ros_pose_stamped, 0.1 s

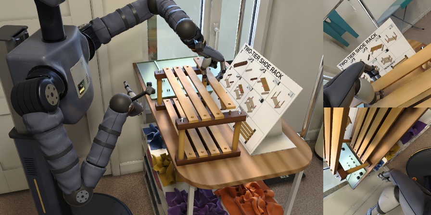R 275 114 145, -30 95 0, 40 13 -91, 96, tips 15 -12 123, 21 106 124, 4 106 125, -13 107 122, -28 104 102. L 579 138 227, 0 1 -100, -95 -32 0, 28, tips 14 -25 124, 24 -68 125, 6 -68 125, -10 -43 56, -22 -41 51. Base. Camera 524 -968 806, -10 83 -55, 99 12 -1
right_pose: {position: {x: 0.2753, y: 0.1136, z: 0.1455}, orientation: {x: -0.659, y: -0.254, z: -0.045, w: 0.706}}
right_gripper: {position: 0.0960}
right_thumb: {thumb_x: 0.0150, thumb_y: -0.0121, thumb_z: 0.1231}
right_index: {index_x: 0.0211, index_y: 0.1057, index_z: 0.1242}
right_middle: {middle_x: 0.0040, middle_y: 0.1064, middle_z: 0.1253}
right_ring: {ring_x: -0.0125, ring_y: 0.1067, ring_z: 0.1216}
right_little: {little_x: -0.0282, little_y: 0.1044, little_z: 0.1022}
left_pose: {position: {x: 0.5787, y: 0.1382, z: 0.2271}, orientation: {x: -0.812, y: 0.583, z: 0.001, w: 0.003}}
left_gripper: {position: 0.0279}
left_thumb: {thumb_x: 0.0139, thumb_y: -0.0251, thumb_z: 0.1244}
left_index: {index_x: 0.0237, index_y: -0.0680, index_z: 0.1252}
left_middle: {middle_x: 0.0059, middle_y: -0.0679, middle_z: 0.1255}
left_ring: {ring_x: -0.0099, ring_y: -0.0427, ring_z: 0.0561}
left_little: {little_x: -0.0221, little_y: -0.0414, little_z: 0.0505}
base: {forward: 0.0000, left: 0.0000, turn_left: 0.000}

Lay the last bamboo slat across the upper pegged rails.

right_pose: {position: {x: 0.2750, y: 0.1141, z: 0.1457}, orientation: {x: -0.659, y: -0.255, z: -0.045, w: 0.706}}
right_thumb: {thumb_x: 0.0149, thumb_y: -0.0120, thumb_z: 0.1231}
right_index: {index_x: 0.0211, index_y: 0.1056, index_z: 0.1243}
right_middle: {middle_x: 0.0039, middle_y: 0.1063, middle_z: 0.1253}
right_ring: {ring_x: -0.0126, ring_y: 0.1067, ring_z: 0.1216}
right_little: {little_x: -0.0282, little_y: 0.1043, little_z: 0.1022}
left_pose: {position: {x: 0.5793, y: 0.1360, z: 0.2208}, orientation: {x: -0.809, y: 0.587, z: 0.000, w: 0.004}}
left_gripper: {position: 0.0135}
left_thumb: {thumb_x: 0.0141, thumb_y: -0.0340, thumb_z: 0.1225}
left_index: {index_x: 0.0229, index_y: -0.0651, index_z: 0.1247}
left_middle: {middle_x: 0.0065, middle_y: -0.0634, middle_z: 0.1245}
left_ring: {ring_x: -0.0101, ring_y: -0.0420, ring_z: 0.0557}
left_little: {little_x: -0.0216, little_y: -0.0415, little_z: 0.0509}
